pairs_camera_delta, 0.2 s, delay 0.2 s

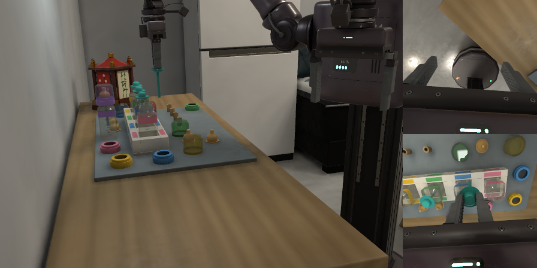R -129 -206 1136, 4 95 30, 24 28 -93, 21. L 258 -62 682, 4 95 30, -77 -16 61, 110. Base. Camera 384, -3 -95 -30

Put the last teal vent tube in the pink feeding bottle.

R: position x=-23 y=+10 z=-70 rotation rx=-0.2 ry=-0.1 rz=+0.2 grip=-6 | L: position x=+0 y=+0 z=+0 rotation rx=+0.1 ry=+0.0 rz=+0.0 | base forward=+0 left=+0 turn_left=+0.0
